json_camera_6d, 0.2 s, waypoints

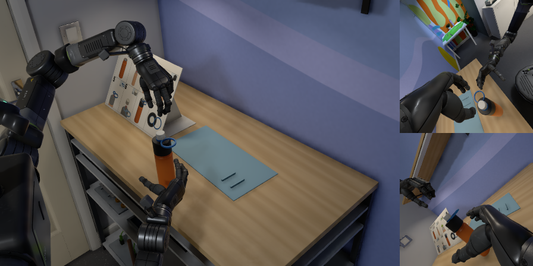R -116 113 1163, -46 -50 74, 87 -41 26, 96, tips 15 -9 124, 21 103 125, 4 104 125, -13 104 122, -28 102 103. L -127 -74 1158, 6 82 57, -65 -40 65, 43, tips 15 -18 125, 23 -75 126, 6 -76 126, -10 -40 66, -21 -39 59. Base. Camera 900, -6 -82 -57
{"right": {"position": [-0.116, 0.113, 1.163], "rotation": [-0.167, -0.764, -0.623, 0.874, -0.407, 0.264], "gripper": 0.096, "thumb": [0.015, -0.009, 0.124], "index": [0.021, 0.103, 0.125], "middle": [0.004, 0.104, 0.125], "ring": [-0.013, 0.104, 0.122], "little": [-0.028, 0.102, 0.103]}, "left": {"position": [-0.127, -0.074, 1.158], "rotation": [-0.761, 0.409, -0.504, -0.646, -0.400, 0.650], "gripper": 0.043, "thumb": [0.015, -0.018, 0.125], "index": [0.023, -0.075, 0.126], "middle": [0.006, -0.076, 0.126], "ring": [-0.010, -0.040, 0.066], "little": [-0.021, -0.039, 0.059]}, "base": [0.000, 0.000, 0.000]}

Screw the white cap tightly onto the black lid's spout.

{"done": true}
